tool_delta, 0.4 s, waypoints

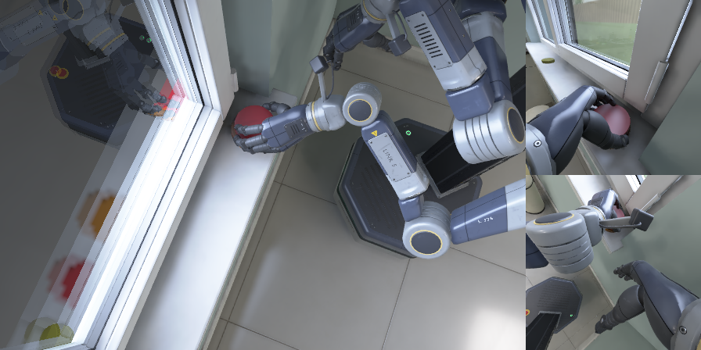R 204 848 462, 42 91 3, -90 42 -6, 96, tips 15 -12 123, 21 106 124, 4 106 125, -13 107 122, -28 104 102. L -16 931 360, -56 72 41, 71 16 68, 71, tips 18 -6 125, 21 -86 126, 3 -99 125, -13 -98 121, -28 -90 109. Camera 970, 0 97 25, 100 0 0

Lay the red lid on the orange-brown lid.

R500500500 L498500502500500500485t498492500i500498500m501509500r501503500
